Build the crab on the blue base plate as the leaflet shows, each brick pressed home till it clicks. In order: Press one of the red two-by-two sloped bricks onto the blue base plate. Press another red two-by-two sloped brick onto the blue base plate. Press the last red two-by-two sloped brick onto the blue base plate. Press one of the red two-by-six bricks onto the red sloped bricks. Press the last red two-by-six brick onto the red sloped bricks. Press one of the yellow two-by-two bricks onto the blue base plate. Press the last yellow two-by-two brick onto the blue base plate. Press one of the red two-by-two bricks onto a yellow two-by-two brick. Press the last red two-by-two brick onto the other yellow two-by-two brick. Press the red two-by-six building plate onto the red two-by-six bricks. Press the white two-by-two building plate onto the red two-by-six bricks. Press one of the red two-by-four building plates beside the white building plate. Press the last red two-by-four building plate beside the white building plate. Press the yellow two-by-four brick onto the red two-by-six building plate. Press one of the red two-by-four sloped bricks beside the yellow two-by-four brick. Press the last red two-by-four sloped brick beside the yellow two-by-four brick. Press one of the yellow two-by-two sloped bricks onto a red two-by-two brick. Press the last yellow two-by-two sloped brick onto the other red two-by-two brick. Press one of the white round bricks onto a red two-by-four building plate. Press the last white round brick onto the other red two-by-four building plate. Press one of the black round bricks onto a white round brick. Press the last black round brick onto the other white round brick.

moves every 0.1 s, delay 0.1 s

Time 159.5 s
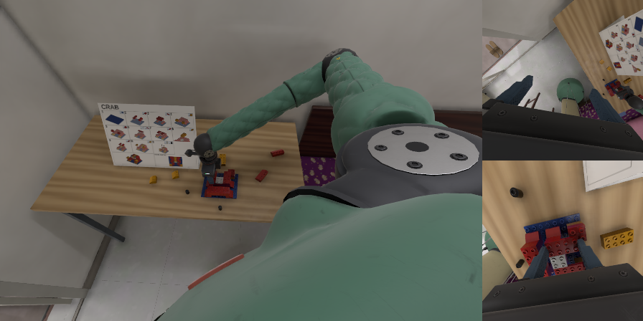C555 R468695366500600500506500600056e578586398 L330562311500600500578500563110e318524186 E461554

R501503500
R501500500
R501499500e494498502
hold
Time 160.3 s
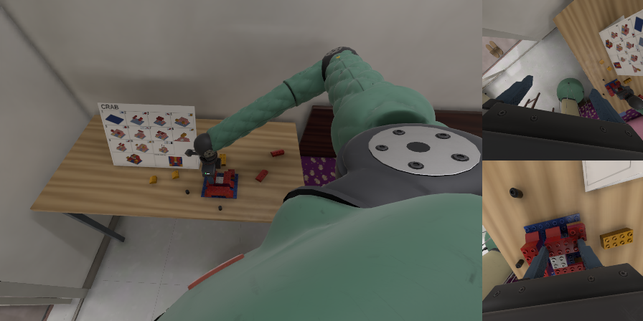C555 R468695366500600500506500600056e578585398 L330562311500600500578500563110e318524186 E461554

hold
hold
R501494500500501500500
R502486501500502500500
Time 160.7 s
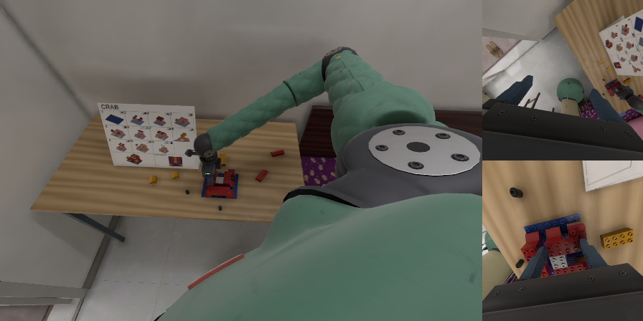C555 R468695365500600500506500600065e578585398 L330562311500600500578500563110e318524186 E461554

R503481507500510500500
R505481515500522500500
R507484521500531500500
R508488523500533500500e511496498
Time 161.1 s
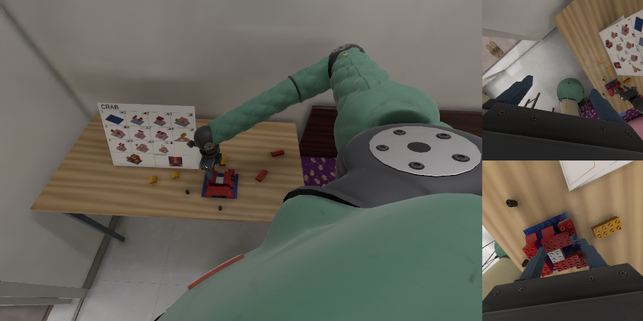C555 R469688370500600500527500596065e582583397 L330562311500600500578500563110e318524186 E461554

R508491523500534500500e509497498
R507494523500534500500e508499498
R508497523500534500500
R507499523500534500500
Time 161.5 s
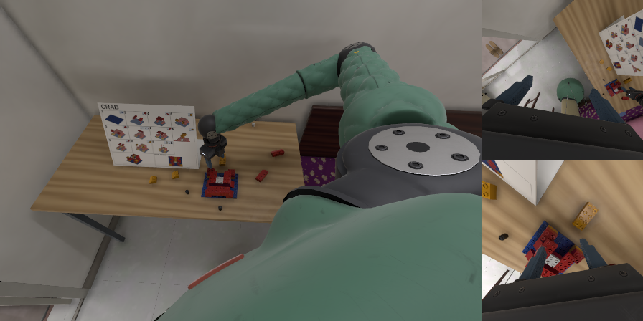C555 R472685380500600500570500571065e588581396 L330562311500600500578500563110e318524186 E461554

R507502523500533500500
R508506524501534500500
R508514521501532500500e498506499
R506523520500529500500
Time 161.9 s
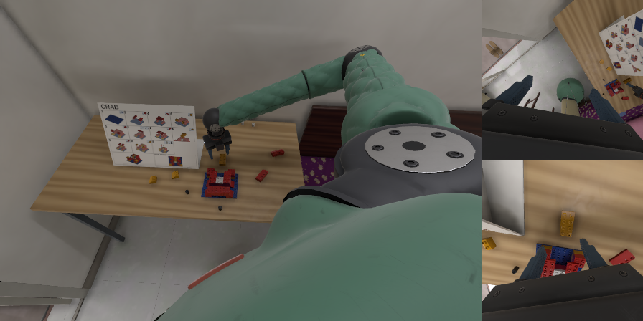C555 R475687390500600500595500530065e592583394 L330562311500600500578500563110e318524186 E461554

R504526514500522500500
R503522507500512500500
R501512502501504501500
R501505500
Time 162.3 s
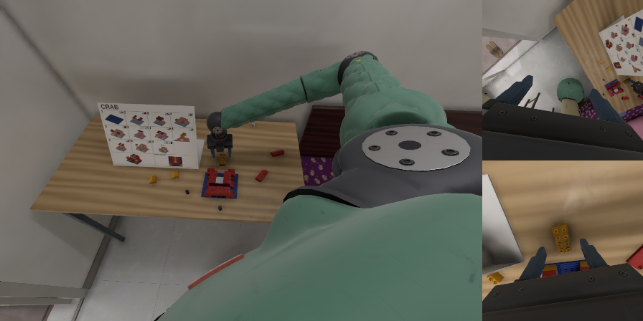C555 R477697395500600499600500504065e591586393 L330562311500600500578500563110e318524186 E461554

hold
hold
hold
hold
hold
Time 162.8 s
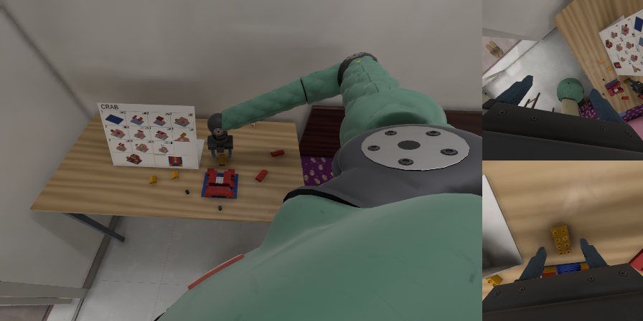C555 R477698395500600500600500503065e591587393 L330562311500600500578500563110e318524186 E461554

hold
R500498499
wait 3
R500508500500501500476
R500517500
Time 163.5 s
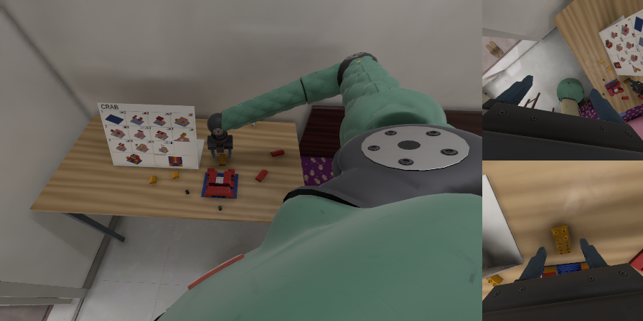C555 R477698395500600500600500503065e591587393 L330562311500600500578500563110e318524186 E461554

R500519499
R500515499
R501509499
hold
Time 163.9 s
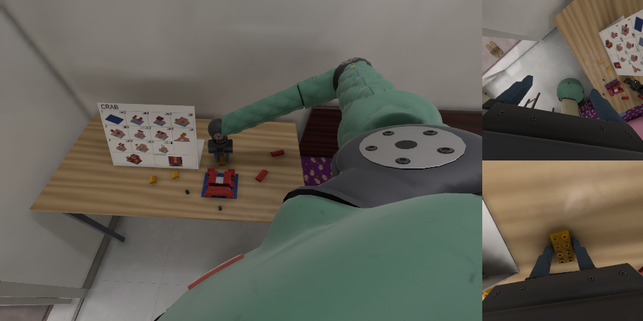C555 R476706395500600500600500503041e589591392 L330562311500600500578500563110e318524186 E461554

hold
hold
R500498499500500500460
hold
hold
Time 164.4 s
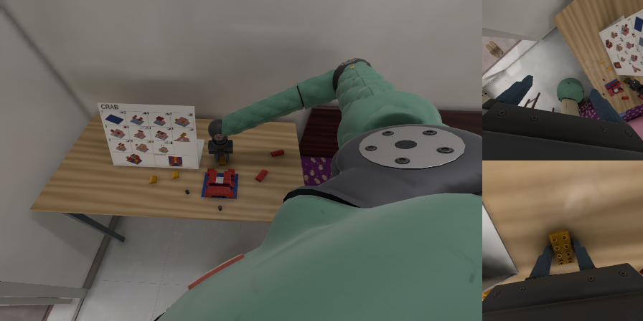C555 R476706395500600500600500503041e589591392 L330562311500600500578500563110e318524186 E461554

hold
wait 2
R501494498
R501485497
R500474488500501500500e500491503
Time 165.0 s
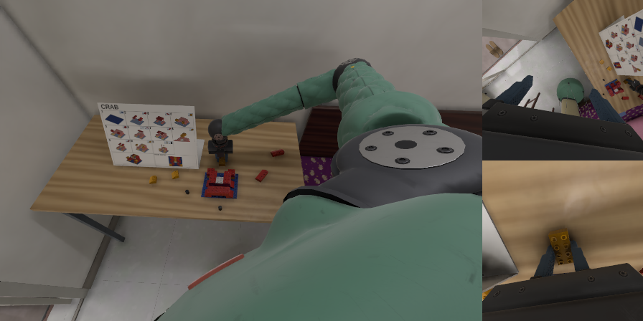C555 R477705395500600500600500503030e589591392 L330562311500600500578500563110e318524186 E461554

R499466475500502500500e501489503
R499464462500502500500
R499468454500502499500
R499477450500503499500
